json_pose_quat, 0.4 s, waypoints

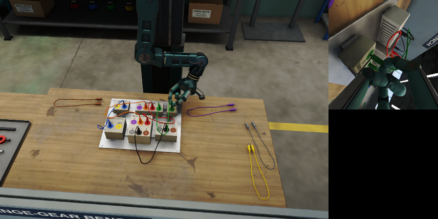R 211 96 923, 79 -52 -31, 24 -19 95, 16, tips 0 30 105, 8 5 149, -8 5 149. Base. Camera 1019 159 1866, -63 -8 -77, -13 99 0
{"arm": {"position": [0.211, 0.096, 0.923], "rotation": [0.513, 0.718, 0.374, 0.285], "gripper": 0.016, "thumb": [0.000, 0.030, 0.105], "index": [0.008, 0.005, 0.149], "middle": [-0.008, 0.005, 0.149]}, "base": [0.000, 0.000, 0.000]}

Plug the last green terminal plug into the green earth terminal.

{"arm": {"position": [0.211, 0.096, 0.909], "rotation": [0.513, 0.718, 0.375, 0.285], "index": [-0.008, -0.005, 0.137], "middle": [0.008, -0.005, 0.137]}}
